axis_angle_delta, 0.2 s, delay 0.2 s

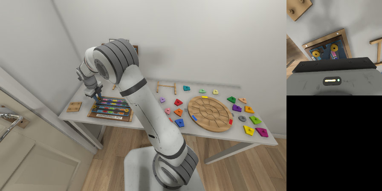R 517 373 869, 1 1 -100, 85 -53 0, 24. Base. Camera 1 138 1444, 65 -10 -75, -15 -99 0

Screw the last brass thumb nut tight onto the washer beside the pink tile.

position: -0.1 0.0 0.0; gripper: 3.1
